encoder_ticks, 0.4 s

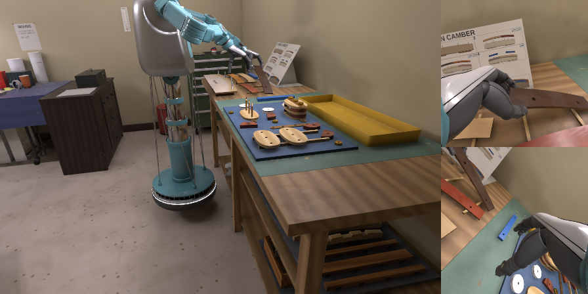R joints 41 65 -65 135 26 -74 71, 379 -241 1038, 0 0 -100, 100 1 0, 90, tips 15 -6 124, 21 100 125, 4 100 126. L joints 78 33 -111 85 25 -32 121, 577 114 994, 13 -50 -85, -97 -23 -1, 38, tips 16 -19 125, 21 -77 125, 4 -65 123. Torso joints 463. Base. Camera 79 -1714 1266, 11 90 -41, 99 -14 -5
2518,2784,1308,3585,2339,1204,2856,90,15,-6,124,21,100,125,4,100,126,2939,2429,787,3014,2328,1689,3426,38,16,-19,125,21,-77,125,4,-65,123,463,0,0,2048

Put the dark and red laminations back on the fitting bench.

2517,2783,1307,3583,2338,1205,2856,90,15,-6,124,21,99,125,4,100,126,2815,2437,847,2893,2230,1829,3476,22,18,-45,118,20,-52,119,4,-64,122,465,0,0,2048
